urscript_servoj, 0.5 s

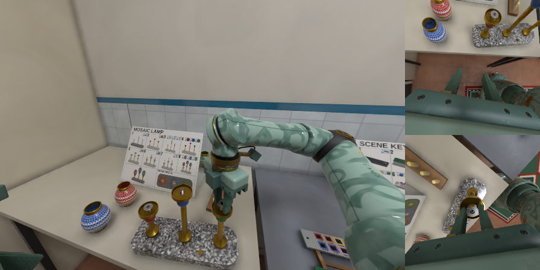R joints 120 65 -84 130 152 -125 25, 395 -261 184, 0 0 -100, -100 6 0, 26. L joints 87 42 -55 123 118 -105 -134, 483 98 180, 23 -45 -86, -89 -46 0, 45. Torso joints 208. Base. Head -36 20. Camera 201 -54 482, 76 -55 -34, -59 -81 0
servoj([2.0904, 1.1268, -1.4700, 2.2722, 2.6557, -2.1884, 0.4371]) # right
rq_move(195) # right
servoj([1.5262, 0.7412, -0.9536, 2.1439, 2.0660, -1.8385, -2.3352]) # left
rq_move(151) # left
set_torso([0.208])
set_base([0.000, 0.000, 0.0000])
set_head([-0.6278, 0.3500])

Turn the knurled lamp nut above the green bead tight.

servoj([2.2835, 1.1287, -1.6892, 2.2745, 2.6098, -2.0578, 1.4172]) # right
rq_move(255) # right
servoj([1.5274, 0.7411, -0.9538, 2.1446, 2.0666, -1.8389, -2.3339]) # left
set_base([0.000, 0.000, -0.0002])
set_head([-0.6261, 0.3507])
